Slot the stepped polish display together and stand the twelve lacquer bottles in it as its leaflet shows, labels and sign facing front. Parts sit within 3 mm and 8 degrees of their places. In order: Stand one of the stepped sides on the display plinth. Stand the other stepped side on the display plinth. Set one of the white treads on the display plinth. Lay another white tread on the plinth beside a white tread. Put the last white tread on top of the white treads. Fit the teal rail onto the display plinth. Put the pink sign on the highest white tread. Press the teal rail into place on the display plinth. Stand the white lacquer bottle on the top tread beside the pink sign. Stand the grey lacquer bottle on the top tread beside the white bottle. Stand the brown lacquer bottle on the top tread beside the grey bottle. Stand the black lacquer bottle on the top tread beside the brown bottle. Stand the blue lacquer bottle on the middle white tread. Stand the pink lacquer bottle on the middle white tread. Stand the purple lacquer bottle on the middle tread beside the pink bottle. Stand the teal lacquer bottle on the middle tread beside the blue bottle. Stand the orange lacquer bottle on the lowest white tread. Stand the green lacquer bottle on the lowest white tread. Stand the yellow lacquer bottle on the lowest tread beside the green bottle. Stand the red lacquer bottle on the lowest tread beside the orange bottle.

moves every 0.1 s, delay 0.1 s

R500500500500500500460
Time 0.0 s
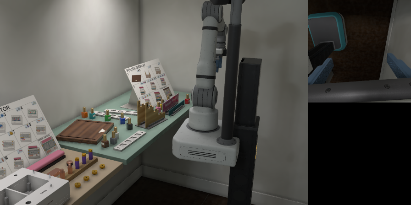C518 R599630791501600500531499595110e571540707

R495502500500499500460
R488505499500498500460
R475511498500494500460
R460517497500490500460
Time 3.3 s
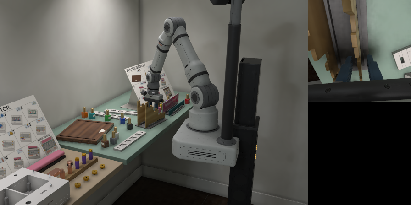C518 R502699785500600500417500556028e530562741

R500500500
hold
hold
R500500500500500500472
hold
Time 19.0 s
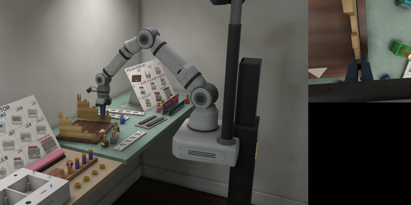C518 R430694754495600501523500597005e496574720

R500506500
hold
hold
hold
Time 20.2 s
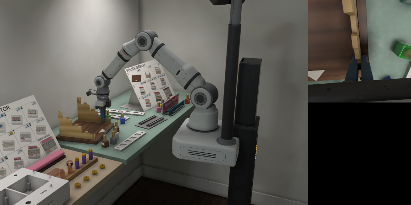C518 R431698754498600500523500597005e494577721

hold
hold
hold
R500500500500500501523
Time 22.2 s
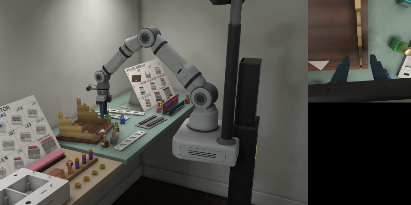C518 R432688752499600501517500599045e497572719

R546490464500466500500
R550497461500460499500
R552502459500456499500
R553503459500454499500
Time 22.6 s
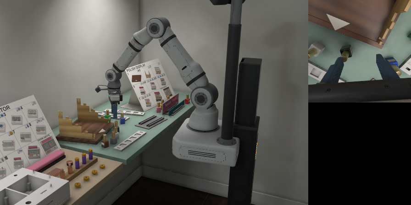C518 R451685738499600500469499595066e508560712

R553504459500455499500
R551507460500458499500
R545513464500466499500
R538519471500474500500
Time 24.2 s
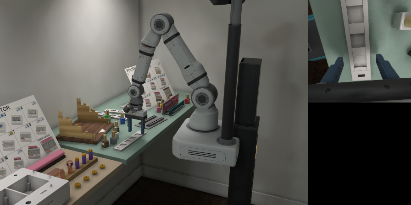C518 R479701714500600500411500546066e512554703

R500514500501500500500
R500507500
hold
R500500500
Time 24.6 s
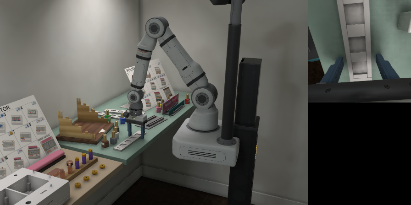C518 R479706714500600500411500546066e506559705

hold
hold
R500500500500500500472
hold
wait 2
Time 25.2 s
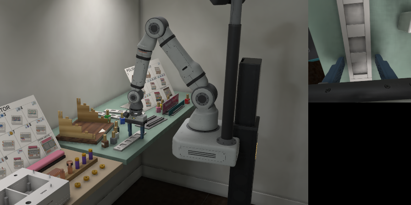C518 R479706714500600500411500546058e506559705

hold
hold
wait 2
R500492500
R499483500
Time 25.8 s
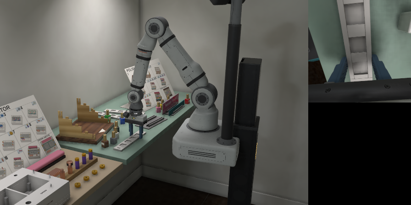C518 R479706714500600500411500545047e506559705

R497468502500499500500
R492457504499497500500
R483450508499496500500
R474451512500495500500
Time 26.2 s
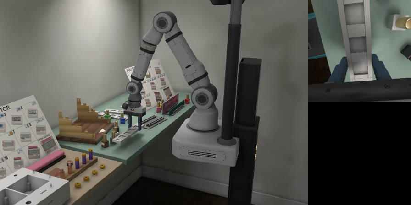C518 R477692715500600500410500543047e516552702

R463458518500495500500
R456466522500494500500
R449475525500494500500
R445481527500494501500
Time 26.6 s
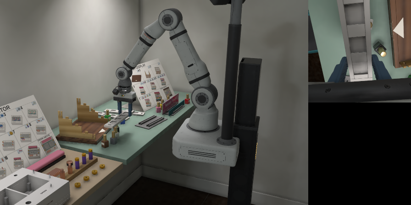C518 R462676723500600500407500536047e522549701

R444489528500494501500
R444496528500494501500
R448507525500494500500
R455516522500495500500
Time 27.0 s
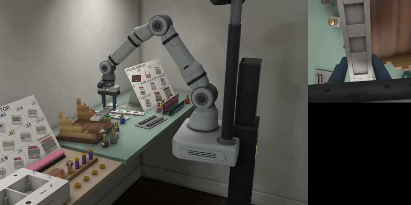C518 R439672734500600500404500528047e511556706

R468528516500496501500
R479534511
R490531505500499501500
R496522502
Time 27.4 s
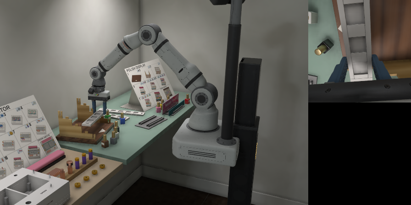C518 R427684740500600500403500523047e498568712

R500511500
hold
hold
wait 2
R498501500
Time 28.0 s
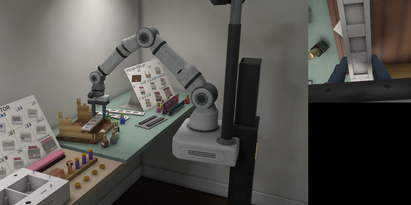C518 R427688740500600500403500523047e495571713

R497503500
R498504500
R499504500
R500505500
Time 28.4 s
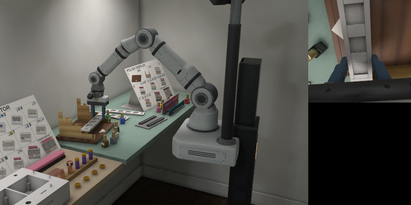C518 R426689740500600500403500523047e494572713

R500507500
hold
hold
hold
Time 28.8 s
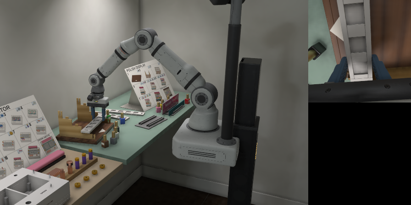C518 R426692741500600500403500523047e493573713

hold
R500500500
R500501500
R500503500
R500504500
R500504500
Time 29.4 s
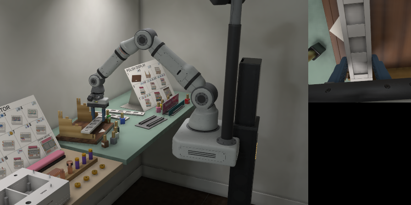C518 R426692741500600500403500523047e493574714

R500502500
hold
hold
R501500500500500500519
hold
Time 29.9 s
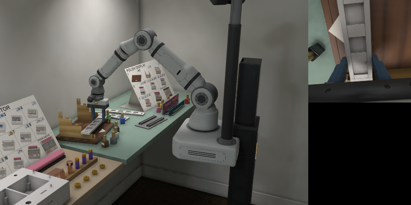C518 R426693741500600501403500523047e492574714

hold
hold
R500500500
hold
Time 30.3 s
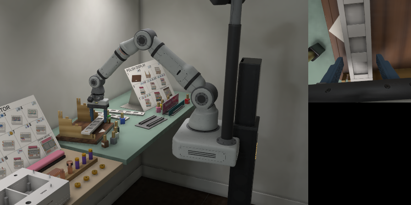C518 R426694741500600501403500523066e492574714

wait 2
R500492500
R501483501500501500500
R506473509500507500500
R514469520500514500500
R523473535500522500500
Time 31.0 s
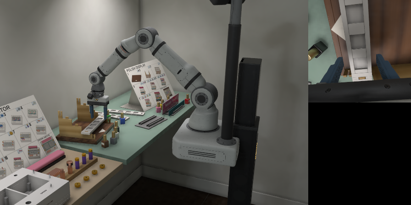C518 R427688742500600501404500527066e495571714

R532481546500529500500
R536491553500535500500
R537497555500538500500
R537501555500540499500
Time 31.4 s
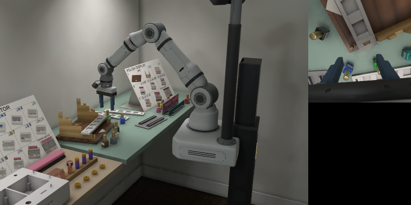C518 R438679759499600501420499560066e504566720

R538502555500542499500
R538503556500542500500
R537505555500540500500
R536509555500537500500
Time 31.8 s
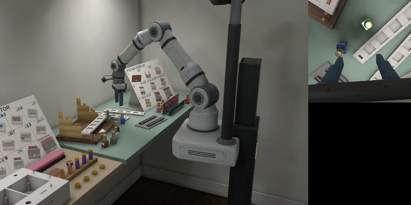C518 R454680781500600500466500594066e511567731

R535515552500534499500
R530523545501528499500
R523529535501521500500
R513528520501512500500
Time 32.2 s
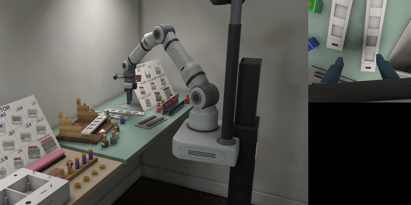C518 R468686802500600500513500599066e516572744

R506522508
R501512501
R500504499500500500500
hold
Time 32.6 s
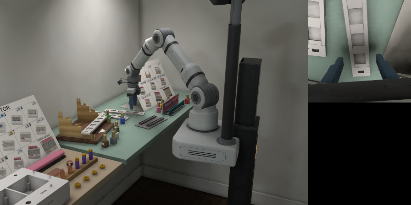C518 R471695807500600500524500597066e515578749

hold
hold
R500505500
R500511500
R501519499
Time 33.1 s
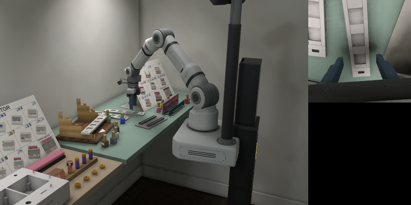C518 R471696807500600500524500597066e515578749

R501523499
R501521499
R500515500
hold
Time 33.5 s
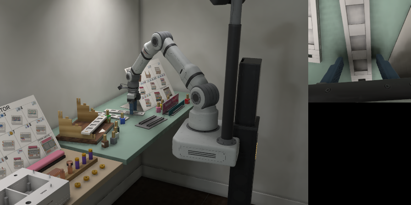C518 R472704806500600500524500597066e513583752

R500502500
hold
hold
R500500500500500500472
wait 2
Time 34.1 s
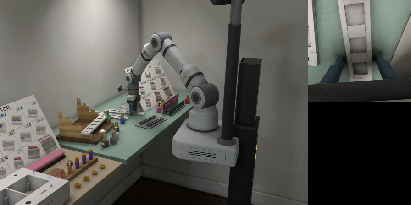C518 R471706807500600500524500597066e513584752

hold
hold
hold
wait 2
R500491500500499500500
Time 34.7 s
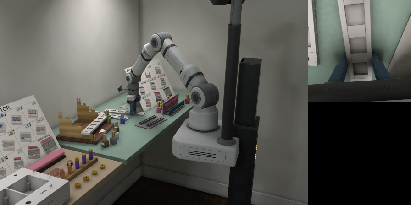C518 R471706807500600500524500597047e513584752

R500481499500497500500
R499464496500492500500
R497452490500486500500
R492445478500479500500
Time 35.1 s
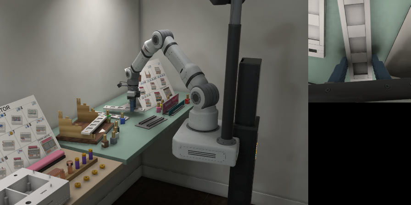C518 R471696806500600500517500599047e514580750

R488449465500474500500
R483461452500471500500
R480474444500469500500
R475485439500467500500
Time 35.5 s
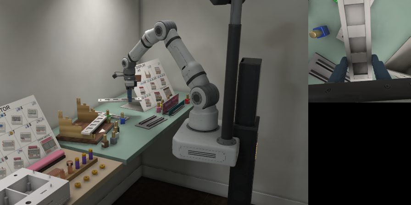C518 R466678791500600501480499598047e517566737

R470491439499465500500
R464493443499465500500
R458493448499465500500
R451493454500466501500
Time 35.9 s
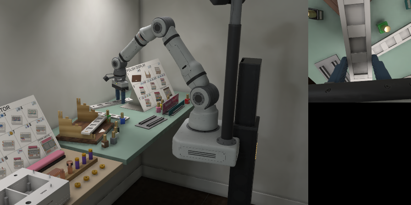C518 R453674767501600501437500577047e514560724

R445494460500468501500
R441496466500470501500
R440498469499473500500
R445505473499478500500
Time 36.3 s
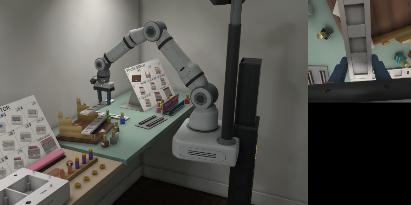C518 R431672751500600501409500542047e504564716

R453512478500483501500
R471518487500490501500
R487517494
R498511499
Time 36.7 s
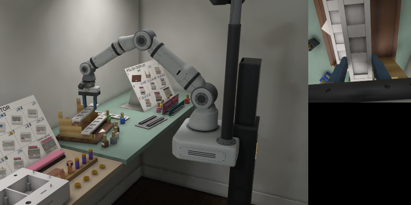C518 R414677743500600501403500523047e492575713

hold
hold
hold
hold
hold
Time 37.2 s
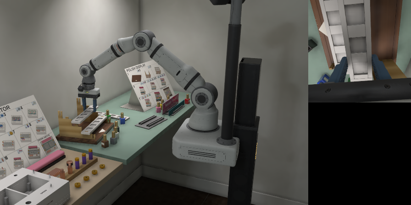C518 R414679743500600501403500523047e491576713

R499501501
R498502501
R498504501
R499504500
R500505500
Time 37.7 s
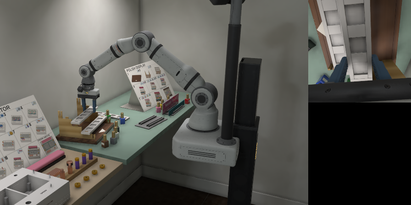C518 R413681744500600501403500523047e490577714

R501506500
R501505500
hold
hold
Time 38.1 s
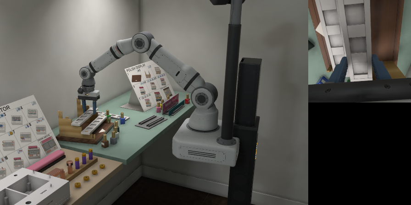C518 R414683744500600501403500523047e489578714

hold
R500502500
R500504500
R500504500
R500503500
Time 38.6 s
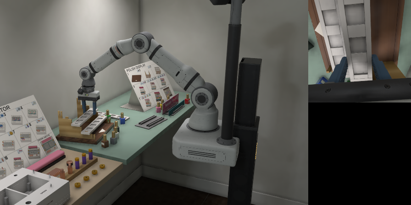C518 R413684744500600501403500523047e489578714

hold
hold
hold
R500500500500500500519
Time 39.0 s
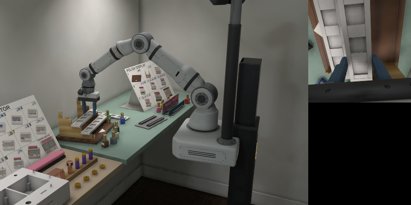C518 R413685744500600501403500523047e489579714

hold
hold
hold
hold
hold
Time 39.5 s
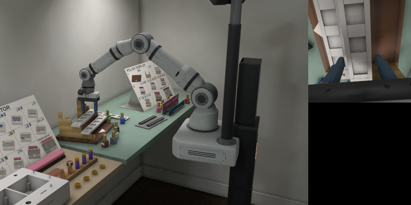C518 R413685744500600501403500523066e489579714

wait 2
R500491500
R502482502500502500500
R507473509500510500500
R515471518500521500500
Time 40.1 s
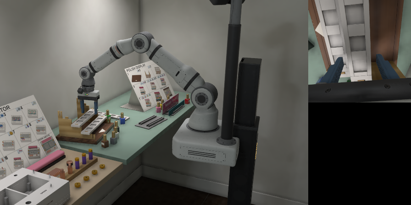C518 R413681744500600501403500524066e490577714

R525476532500533500500
R533485542500542500500
R537495548500549500500
R537501548500552500500
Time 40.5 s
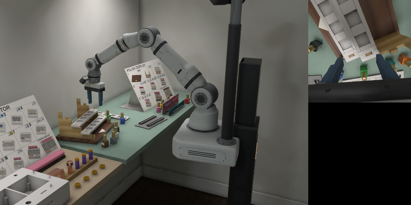C518 R422672755500600501421499561066e497571718

R537507547500554499500
R536512547500554500500
R534521544500551500500
R531529539500547500500
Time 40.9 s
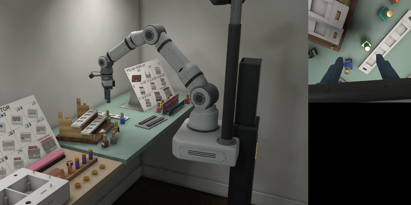C518 R437674774500600500482500598066e504570727

R524537530500539499500
R516541521500531500500
R508536510500518500500
R503526504
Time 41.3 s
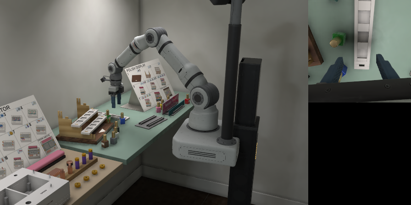C518 R447688787500600500538500593066e505576737

R501512501501501500500
R500504500
hold
hold
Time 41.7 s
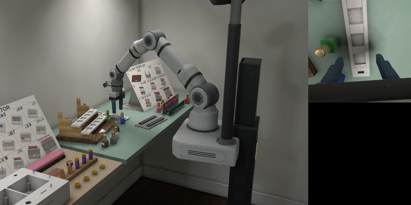C518 R448695788500600500544500590066e503579739

hold
R501505500
R501511499
R501519499
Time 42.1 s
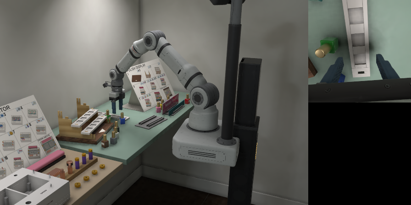C518 R448696788500600500544500590066e503579739

R500523500
R500521500
R500515500
R500507500
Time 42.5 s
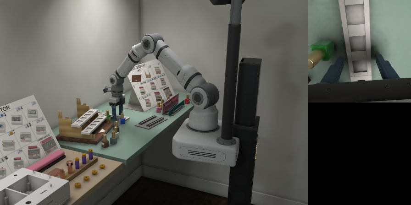C518 R448705788500600500544500590066e501584741

hold
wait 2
R500500499500501500471
hold
hold
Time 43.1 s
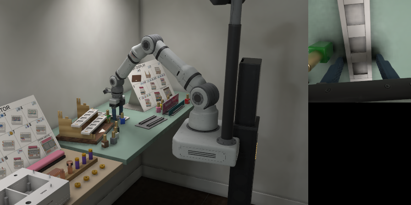C518 R448706788500600500544500590066e500585742

hold
hold
hold
hold
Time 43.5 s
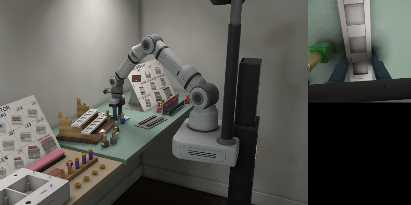C518 R448706788500600500544500590047e500585742

hold
R501492500500498500500
R500481500500496500500
R500464500500490500500
R499450498500483500500
R498439495500475500500
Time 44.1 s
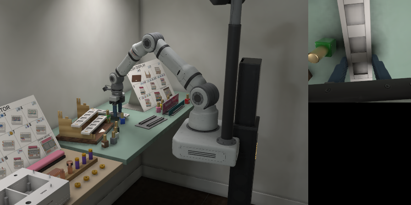C518 R448699788500600500538500592047e502581740

R497434490500470500500
R495435484500466500500
R492440477500464500500
R489454467500464500500
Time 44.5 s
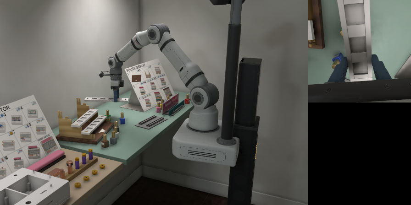C518 R447674784500600501500499600047e509569732

R485470458500466500500
R478486450499464500500
R470496447499462500500
R459502451499461500500
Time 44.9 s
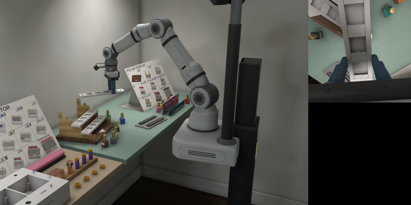C518 R441660769500600501452499587047e511561721

R450503458500463500500
R441503470500465501500
R437505479499468501500
R442511486499473501500
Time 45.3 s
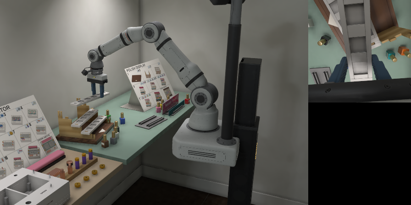C518 R422661751501600501414500551047e500567715

R451519489500479501500
R470521493500488501500
R487519497
R498511500
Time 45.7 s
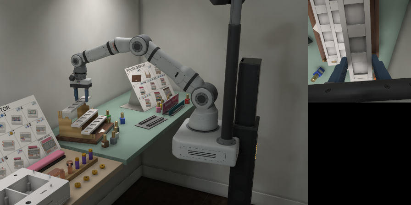C518 R402667746501600501403500523047e486583714

hold
hold
hold
hold
